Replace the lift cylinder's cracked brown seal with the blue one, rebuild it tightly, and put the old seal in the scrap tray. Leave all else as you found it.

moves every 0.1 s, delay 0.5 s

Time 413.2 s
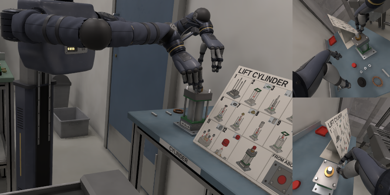C515 R552567534527594519557500418003t515534624i516560626m507545563r490542556l478542550e463525492 L569556588500600500454500589090t515506624i524401625m507401625r490460566l478461559e525537675

R501502500494456500500i499502500m500498503r500499504l501498502
R501502500494457499500t500499500i500501500m500499507l500498505
R501504501494457498500m499500506r500499507l500499504
R501503502495462498500m499500504l500499506
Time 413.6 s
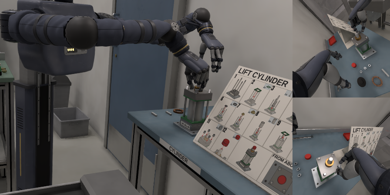C515 R552566534507597523595500468008t515530624i515563625m507545563r490542556l478542550e458525485 L569556588500600500454500589090t515506624i524401625m507401625r490460566l478461559e525537675

R500502501497478499500m500500502r500499504e507503510
R499500500499492499500m500500502r500500502l501499504
Rm500501503r500500502
Rm500500502 L499499499
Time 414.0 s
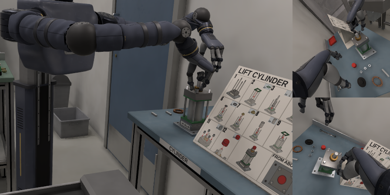C515 R552567534495599512592500540009t515530624i515564625m507543569r490541560l478540554e460530487 L569556588500600500454500589090t515506624i524401625m507401625r490460566l478461559e525537675

R500500500t500504500i500496500m500500503r500500501
hold
Ri500496500
Rt500503500i500496500
